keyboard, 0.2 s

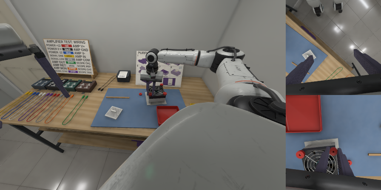R 52 443 492, 0 100 0, -99 0 17, 23. L -279 188 161, 0 100 0, -69 0 -73, 128. Base. Head -47 43. Camera 552, 0 68 73, 100 0 0

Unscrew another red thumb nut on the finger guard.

R> q24 x23
